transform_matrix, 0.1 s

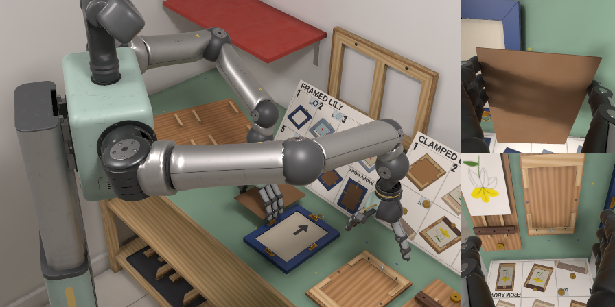R 660 -273 234, -1 0 -100, -47 88 0, 126, tips 0 -82 141, 23 80 144, 0 80 143, -23 79 144. L 459 103 82, 0 -1 -100, -44 90 -1, 125, tips 0 71 145, 23 -71 145, 0 -71 145, -23 -71 145. Base. Camera -1 -1373 1443, 20 77 -61, 97 -25 -1
right matrix: -0.884 -0.467 -0.005 0.660 -0.467 0.884 -0.004 -0.273 0.007 -0.001 -1.000 0.234; gripper: 0.126; thumb: 0.000 -0.082 0.141; index: 0.023 0.080 0.144; middle: 0.000 0.080 0.143; ring: -0.023 0.079 0.144
left matrix: -0.897 -0.442 -0.005 0.459 -0.442 0.897 -0.011 0.103 0.009 -0.008 -1.000 0.082; gripper: 0.125; thumb: 0.000 0.071 0.145; index: 0.023 -0.071 0.145; middle: 0.000 -0.071 0.145; ring: -0.023 -0.071 0.145
base: 0.000 0.000 0.000

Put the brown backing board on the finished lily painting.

right matrix: -0.884 -0.467 -0.005 0.660 -0.467 0.884 -0.005 -0.273 0.007 -0.002 -1.000 0.234
left matrix: -0.892 -0.450 -0.048 0.452 -0.449 0.893 -0.036 0.057 0.059 -0.010 -0.998 0.085; gripper: 0.110; thumb: 0.000 0.045 0.150; index: 0.023 -0.057 0.149; middle: 0.000 -0.056 0.149; ring: -0.023 -0.055 0.149
